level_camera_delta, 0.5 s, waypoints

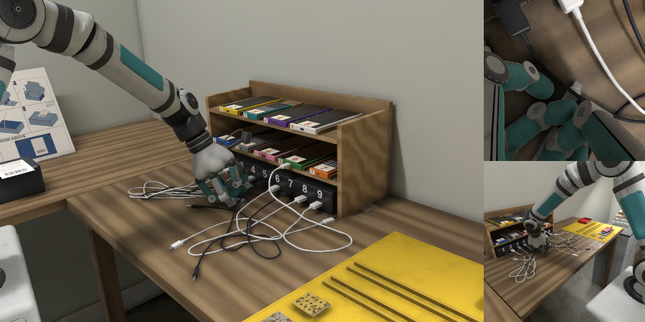R -47 464 994, 44 89 -12, -61 20 -76, 23, tips 0 -29 134, -21 7 91, 10 11 130, 15 0 115, 11 -10 116. Base. Camera 459, -2 34 94, 100 7 0

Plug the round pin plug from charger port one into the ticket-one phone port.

R500500501500500500480t500510503i501500502m496496495r499495495l502505495 B500500500
